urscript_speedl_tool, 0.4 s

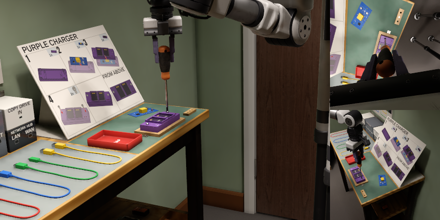R -17 322 1615, 1 100 0, 100 -1 3, 33. Camera 518, -1 29 96, 100 5 0

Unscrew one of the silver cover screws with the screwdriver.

speedl(in_tool([-0.005, -0.007, -0.004, -0.02, 0.00, -2.18]), a=5)
rq_move(200)
